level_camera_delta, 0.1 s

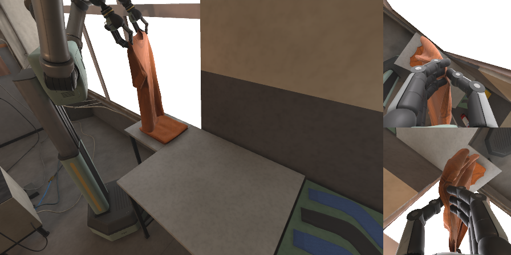R -352 200 1079, 41 91 12, -91 40 9, 3, tips 0 -11 144, 23 8 146, 0 10 146, -23 9 146. L -330 197 1409, 41 90 13, 91 -41 -9, 0, tips 0 6 143, 23 -3 144, 0 -11 147, -23 -5 145. Base. Camera 924, -2 59 81, 100 4 0

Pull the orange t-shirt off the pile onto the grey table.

R500500500500500500497t500502499i500500500m500498499r500500500 L500500501500500500499t500493497i500499501m500507497r500500500 B500500482
